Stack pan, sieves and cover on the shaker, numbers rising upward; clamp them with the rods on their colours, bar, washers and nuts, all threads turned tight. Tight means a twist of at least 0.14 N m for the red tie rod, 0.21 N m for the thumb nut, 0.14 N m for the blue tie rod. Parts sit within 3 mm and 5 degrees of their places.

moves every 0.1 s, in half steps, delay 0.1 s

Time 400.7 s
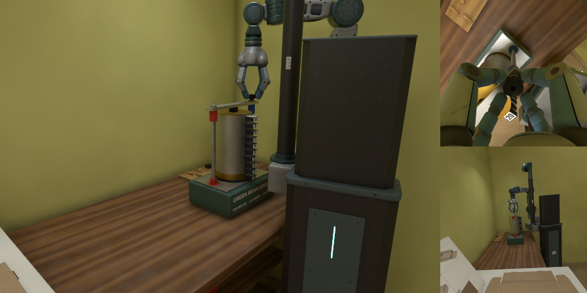C516 R526528527500600500576500436038t500472657i529500657m500529658r472500657e597463516

hold
hold
hold
R500500500500504500500t500505500i495500500m500494500r505500500
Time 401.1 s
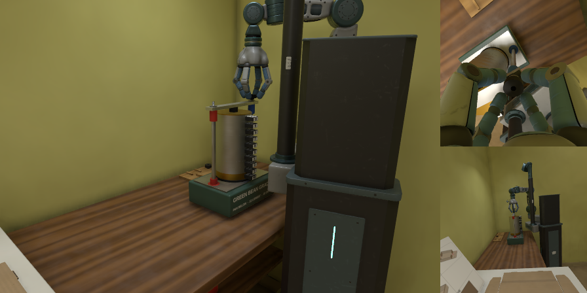C516 R526528526500600500587500451038t500472657i529500657m500529658r472500657e597463516

R500500500500510500500
R500498500500524500500t500505500i495500500m500494500
R500498500500540500500t500505500i495500500m500494500r505500500
R501500498500570500500t500501500i495500500m500497500r505500500
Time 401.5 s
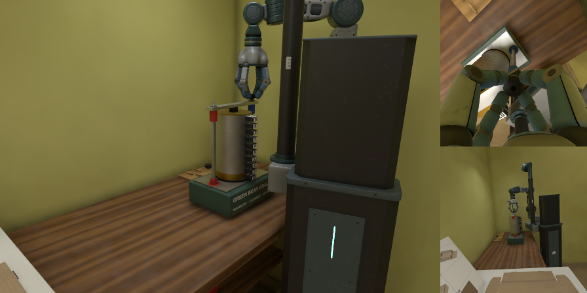C516 R526528527500600500580500440028t500476658i524500658m500523658r476500657e597463516

R501500498500598500500t500501500i499500500r501500500
R500502500500610500500t500507497i490500496m500489495r509500496
R500502500500612500500t500514493i482500490m500480489r517500490
R502500501500614500500t500518491i475500486m500474485r524500487
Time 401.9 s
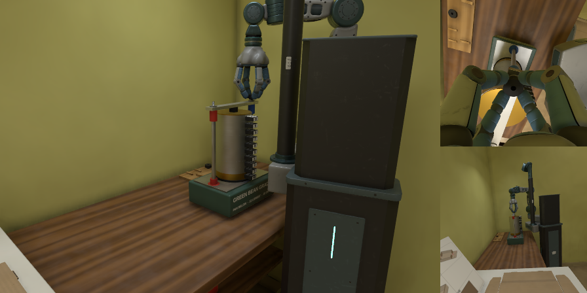C516 R526528526500600500522500402026t500477658i523500658m500522658r478500657e597463516

R503500499500614500500m500475486
R501498498500614500500t500516492i477500488r522500488
R501498498498614499500
R501498498498614499500
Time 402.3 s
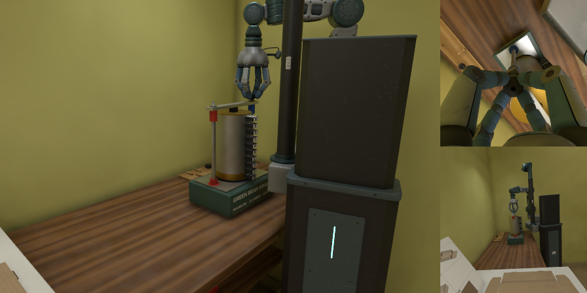C516 R526528527500600500441500419024t500478657i522500657m500521658r479500657e598463515

R503498499500614500500
R503498499500612500500
R501498498500612500500
R501498498498614499500
